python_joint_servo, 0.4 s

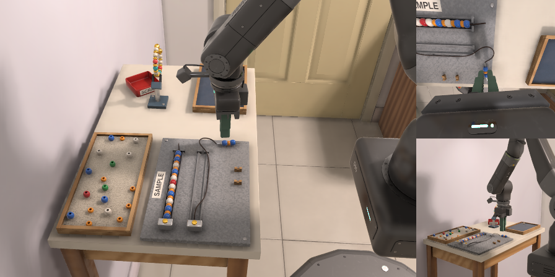R joints 9 41 104 0 35 -16, 458 -132 47, 0 0 -100, 12 -99 0, 9. Torso joints 484. Base. Camera 443 575 637, 6 -75 -66, -100 -7 0
arm.servo_j([0.162, 0.712, 1.808, -0.006, 0.619, -0.282])
arm.gripper.move(0.009)
torso.move(0.484)
base.move(0.000, 0.000, 0.000)

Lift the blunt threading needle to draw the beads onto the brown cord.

arm.servo_j([0.182, 0.714, 1.864, 0.001, 0.565, -0.321])
